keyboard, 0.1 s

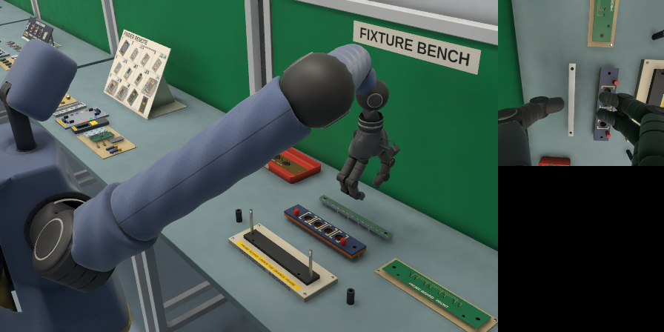R 264 776 1238, 0 100 1, -81 1 -59, 53, tips 0 -38 163, 15 38 164, -15 38 164. Base. Camera 927, -3 49 87, 100 5 0

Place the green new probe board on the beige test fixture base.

> d12 r1 s25
